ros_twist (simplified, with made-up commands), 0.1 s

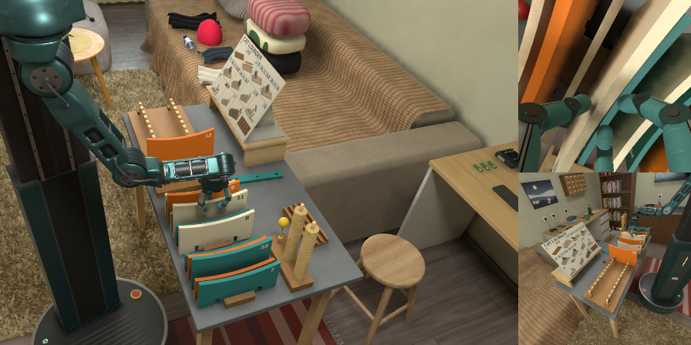R 148 399 912, 0 0 -100, 97 -26 0, 34, tips 0 -25 152, 22 13 152, -22 12 153. Base. Camera 1008 -231 2014, -54 52 -66, 61 78 11

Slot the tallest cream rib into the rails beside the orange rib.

twist: {linear: {x: 0.000, y: 0.000, z: 0.000}, angular: {x: 0.00, y: 0.00, z: 0.00}}
gripper: {position: 0.030}
thumb: {thumb_x: 0.000, thumb_y: 0.031, thumb_z: 0.000}
index: {index_x: -0.020, index_y: -0.011, index_z: 0.006}
middle: {middle_x: 0.024, middle_y: -0.018, middle_z: -0.001}
cmd_vel: {linear: {x: 0.000, y: 0.000}, angular: {z: 0.00}}
